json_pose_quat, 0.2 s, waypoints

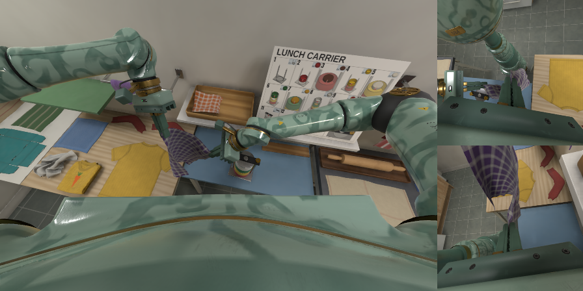R 319 21 402, 3 65 -76, 100 -9 -3, 2. L 325 162 537, -49 -13 -86, 32 89 -32, 2. Base. Camera 77 0 908, 48 0 -88, -1 -100 0
{"right": {"position": [0.319, 0.021, 0.402], "rotation": [0.246, -0.696, -0.629, -0.245], "gripper": 0.002}, "left": {"position": [0.325, 0.162, 0.537], "rotation": [0.234, -0.197, -0.945, 0.118], "gripper": 0.002}, "base": [0.000, 0.000, 0.000]}

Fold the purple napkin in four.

{"right": {"position": [0.316, 0.020, 0.407], "rotation": [0.221, -0.707, -0.634, -0.224], "gripper": 0.001}, "left": {"position": [0.324, 0.170, 0.532], "rotation": [0.209, -0.265, -0.935, 0.109], "gripper": 0.000}}
